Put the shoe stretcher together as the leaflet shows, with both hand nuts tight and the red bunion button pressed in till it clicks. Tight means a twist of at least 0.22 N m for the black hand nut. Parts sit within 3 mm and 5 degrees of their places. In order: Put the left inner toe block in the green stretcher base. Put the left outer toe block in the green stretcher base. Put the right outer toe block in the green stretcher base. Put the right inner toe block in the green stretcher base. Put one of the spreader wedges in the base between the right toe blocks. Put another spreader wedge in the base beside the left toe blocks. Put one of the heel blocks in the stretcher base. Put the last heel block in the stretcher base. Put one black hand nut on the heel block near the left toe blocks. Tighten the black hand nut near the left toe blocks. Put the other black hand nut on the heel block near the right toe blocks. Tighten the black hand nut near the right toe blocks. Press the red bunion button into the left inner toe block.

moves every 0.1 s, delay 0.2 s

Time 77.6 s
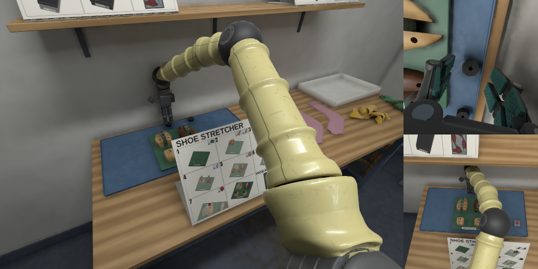C539 R453644462500600500474500597063e526533382 E469539

hold
hold
R500505499
R500514499500502500500
R500519499
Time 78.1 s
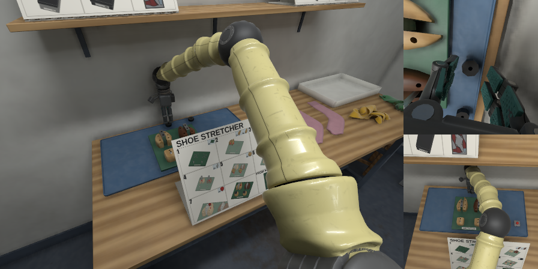C539 R453644462500600500474500597052e526533382 E469539

R500518500
R500511500
R499504499
R499500499
hold
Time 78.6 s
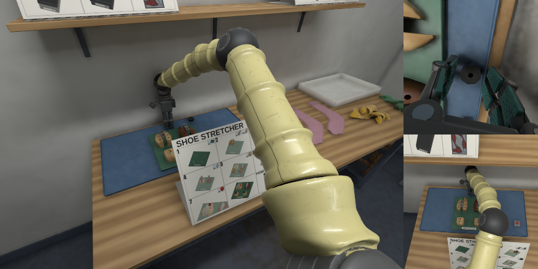C539 R453652462500600499476501597052e524537383 E469539

hold
R500500500500500500460
R500499499500500500460
R500499499501500500460
R500499500501500500462
